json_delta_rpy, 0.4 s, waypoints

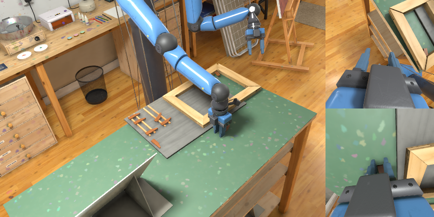R 668 -146 12, 0 0 -100, -100 -4 0, 23. L 419 355 95, 50 -35 -79, -58 -82 0, 55. Base. Camera 1387 -829 1028, -66 38 -65, 58 81 -11

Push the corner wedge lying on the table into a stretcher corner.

{"right": {"position": {"x": 0.4, "y": 0.1, "z": -0.4}, "rotation": {"roll": 0.0, "pitch": 0.1, "yaw": 0.0}, "grip": 0.19}, "left": {"position": {"x": 0.6, "y": 0.0, "z": -0.2}}, "base": {"forward": 0.1, "left": 0.0, "turn_left": 0.0}}
